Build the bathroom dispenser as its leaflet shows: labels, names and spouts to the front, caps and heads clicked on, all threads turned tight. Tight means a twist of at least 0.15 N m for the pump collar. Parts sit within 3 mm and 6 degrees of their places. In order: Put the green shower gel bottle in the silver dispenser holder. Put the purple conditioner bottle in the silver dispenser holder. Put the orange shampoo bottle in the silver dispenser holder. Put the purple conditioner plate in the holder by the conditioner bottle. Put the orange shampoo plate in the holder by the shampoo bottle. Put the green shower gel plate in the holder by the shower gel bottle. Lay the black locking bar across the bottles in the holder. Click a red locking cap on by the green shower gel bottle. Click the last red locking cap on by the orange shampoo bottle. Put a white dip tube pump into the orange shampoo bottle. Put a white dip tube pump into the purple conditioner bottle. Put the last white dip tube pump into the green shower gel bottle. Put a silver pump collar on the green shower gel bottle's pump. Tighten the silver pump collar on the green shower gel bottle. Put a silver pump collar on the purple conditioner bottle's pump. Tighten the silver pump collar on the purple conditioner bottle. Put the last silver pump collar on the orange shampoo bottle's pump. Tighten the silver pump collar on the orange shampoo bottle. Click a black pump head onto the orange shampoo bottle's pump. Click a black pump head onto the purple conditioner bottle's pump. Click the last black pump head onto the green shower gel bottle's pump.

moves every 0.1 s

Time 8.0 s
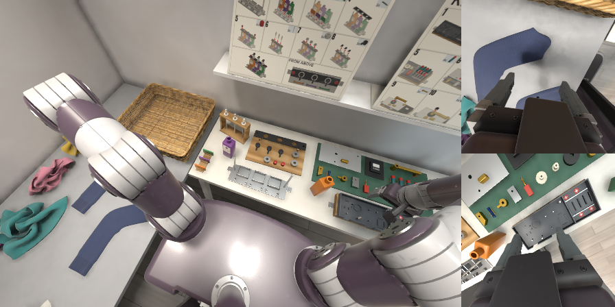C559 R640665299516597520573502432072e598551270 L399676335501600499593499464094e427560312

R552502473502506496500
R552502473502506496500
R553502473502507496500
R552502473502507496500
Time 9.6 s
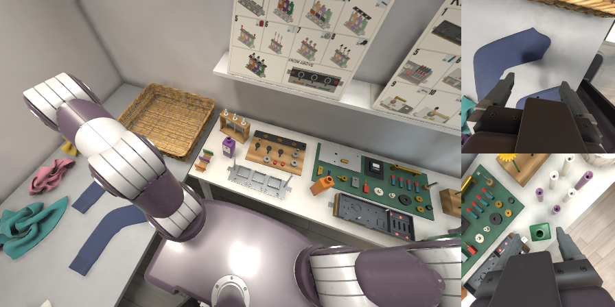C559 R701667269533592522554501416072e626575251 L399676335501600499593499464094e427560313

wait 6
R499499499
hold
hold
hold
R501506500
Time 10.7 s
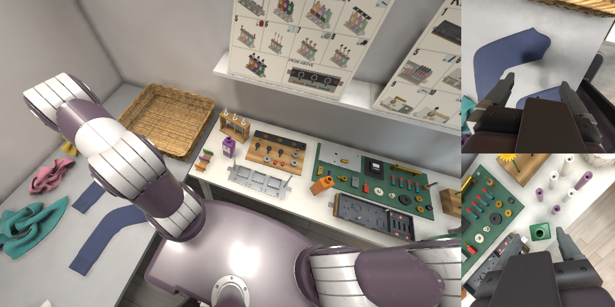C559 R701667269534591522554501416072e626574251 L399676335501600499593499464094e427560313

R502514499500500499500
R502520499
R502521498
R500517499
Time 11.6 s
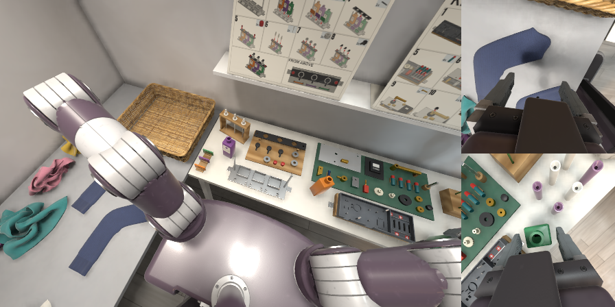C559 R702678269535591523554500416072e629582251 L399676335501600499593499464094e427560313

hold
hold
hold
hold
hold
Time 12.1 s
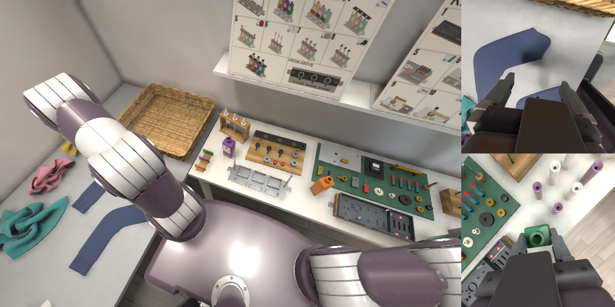C559 R702678269534591522554500416049e629582251 L399676335501600499593499464094e427560313

R499491499
R499481500
R499467500
R495459503500499500500
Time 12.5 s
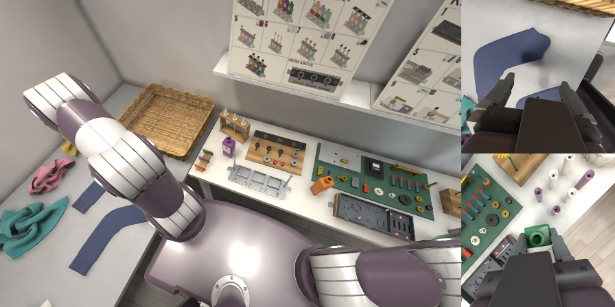C559 R702668269535591522554500416049e627577251 L399676335501600499593499464094e427560313

R481461511500497500500
R467470520500495500500
R457483527500493501500
R453493530499492501500
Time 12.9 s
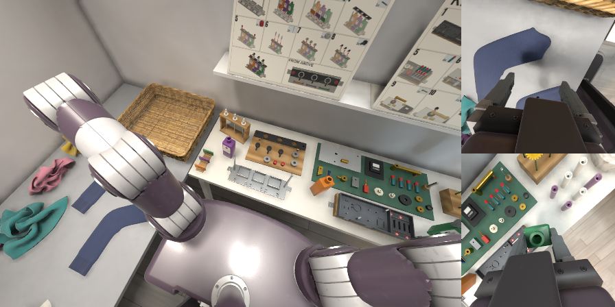C559 R688658277533591525560500420049e618563254 L399676335501600499593499464094e427560313

R451499530498492501500
R452500529497492500500e478480516 Le501500500
R452500529496492500500e478481517 Le501500500
R451500529496492499500
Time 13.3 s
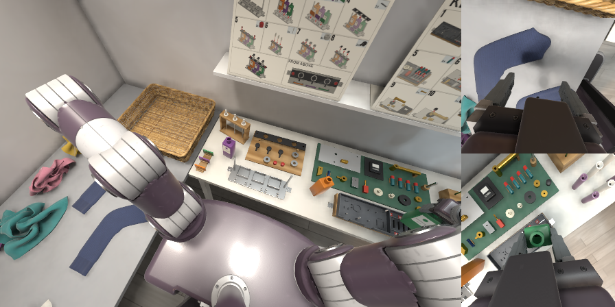C559 R668659290532592524568495427049e608556261 L399677335501600499593499464094e427561313

R451500529496492499500
R452500529497492499500
R452500530498492499500
R452500530499492499500
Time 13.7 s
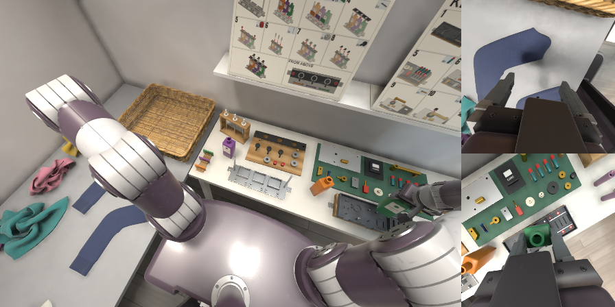C559 R649659302532592523576490435049e598550267 L399677335501600499593499464094e427561312

R452499531500492500500
R452499531501492501500
R452499531502492502500
R451499531503492502500
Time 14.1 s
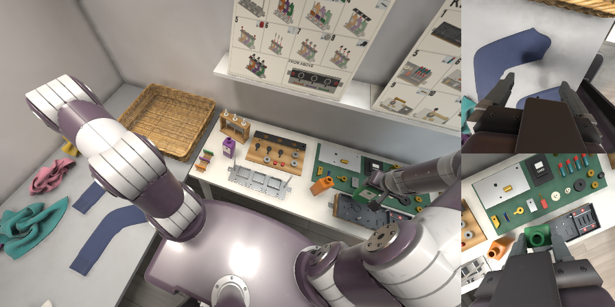C559 R629659314529592528582491444049e588548273 L399677335501600499593499464094e427561312

R452499531503492503500
R451499530503492503500
R450500529503492504500
R449501527504493505500
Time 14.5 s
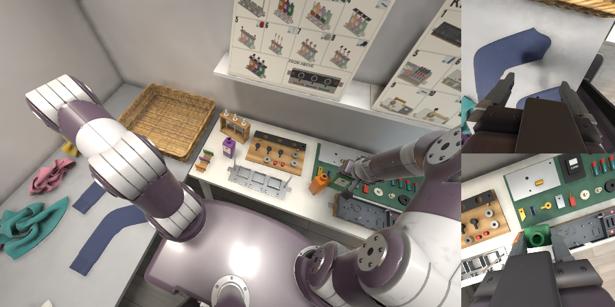C559 R608660326522591534588496453049e578548277 L399677335501600499593499464094e428561312

R448502524503495505500
R447503522503496506500
R447504521502496506500
R447504521502495506500
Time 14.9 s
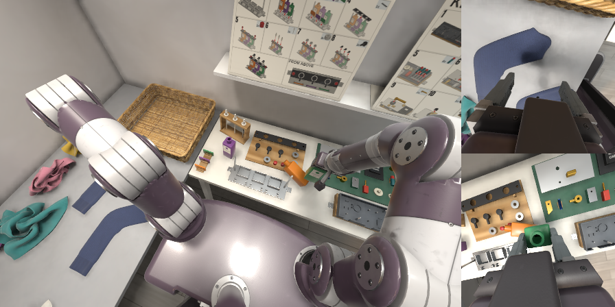C559 R586662335514592538590504457049e569549280 L400677335501600499593499464094e428561312

R446504521501495507500
R446505520501495507500
R445506513500495506500
R447508504500496505500
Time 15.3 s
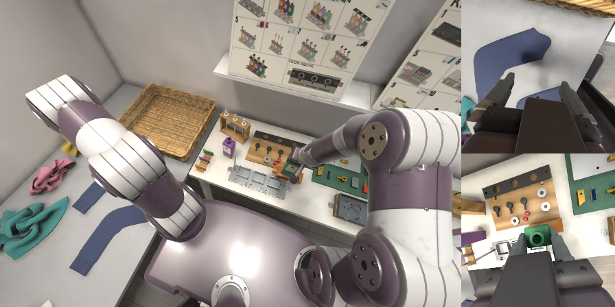C559 R564665341505592538592511463049e560551286 L400677335501600499593499464094e428561312

R457510488499497502500
R468511476499498498500e479505492
R481509475500499493500
R492506480500500489500
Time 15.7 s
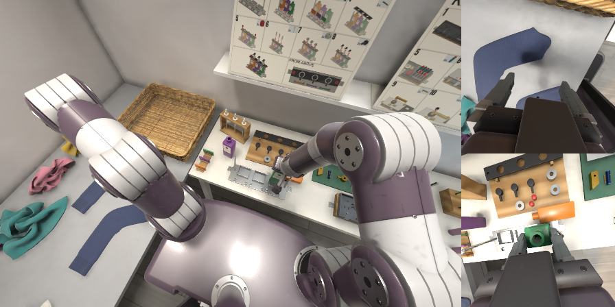C559 R552668334509592538594505465049e552552285 L400676335501600499593499464094e428560312

R499503490500500492500
hold
hold
hold
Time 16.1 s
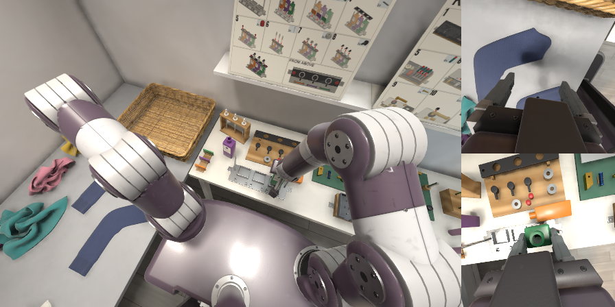C559 R552669332514591538594500465049e549551286 L400677335501600499593499464094e428560312

hold
hold
R500500499
hold
R500502499
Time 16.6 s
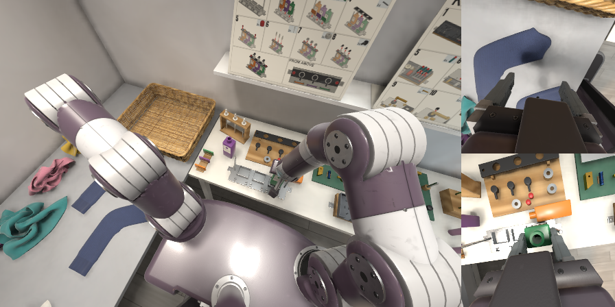C559 R552669332514591538594500465049e548552286 L400677335501600499593499464094e428561312

R500505499501500501500
R500509498502500501500
R500511498
R501511498
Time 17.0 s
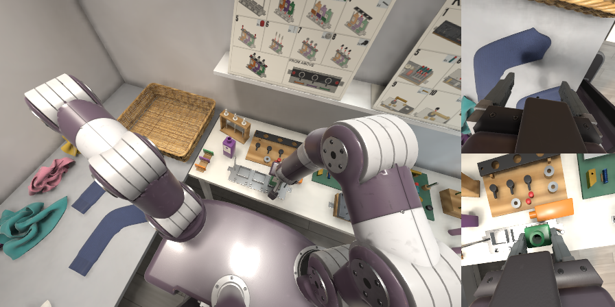C559 R551672332514591539594501465049e548555286 L400676335501600499593499464094e428560312

R502512499
R502509499
hold
hold
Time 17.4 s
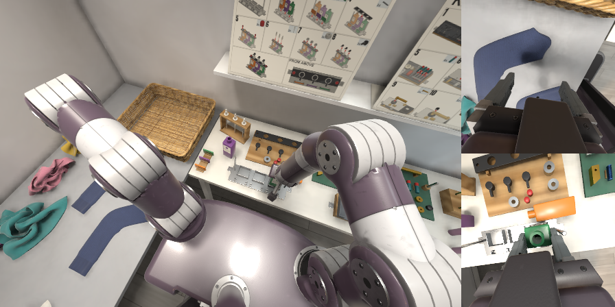C559 R552676332513591539594501465049e548558287 L400677335501600499593499464094e428561312

R501500499
hold
R501500499500500500510
R501500499500500500507
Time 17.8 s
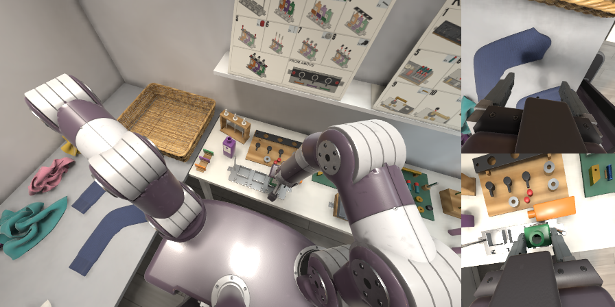C559 R552676332513591539594501465057e549558287 L400677335501600499593499464094e428561312

hold
hold
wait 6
R501492499 L508498502500500500478
R501484499 L517497505500501500500
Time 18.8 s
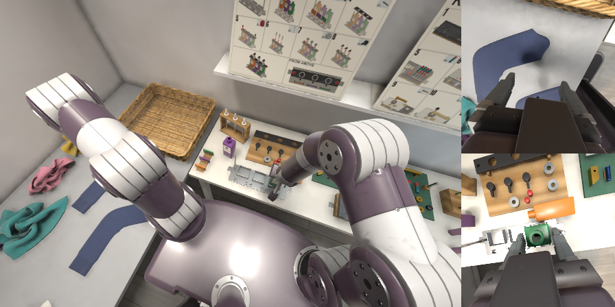C559 R552674332513591539594501465056e549558287 L402676336501600499593499464076e429560312

R502477499 L529496510500502500500
R502475500 L540495513500502500500
R501480500500500502500 L548495516501503500500
R500488500500500504500 L552495517501503500500
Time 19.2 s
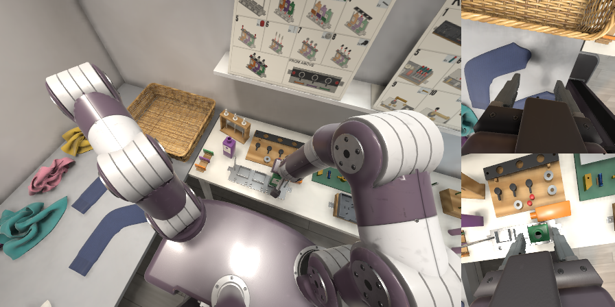C559 R552665332512591540594503465056e550550283 L418675342500600500592500460072e438557315

R499493500501500506500 L553494518500503499500
R498495500501500508500 L552494517500503499500
R498496499501500509500 L553494517501503499500
R501496498501500509500 L553494517501503499500
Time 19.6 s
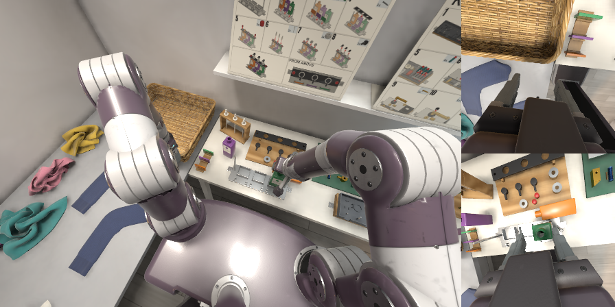C559 R551664332502591541593514465056e553550277 L439673349499600499590500457072e450554319

R506495496500500506500 L553494517501503498500
R511494494498501503500 L554494518500503498500
R522494491495503501500 L553495518500503499500
R532494488492504501500 L553495518500503499500
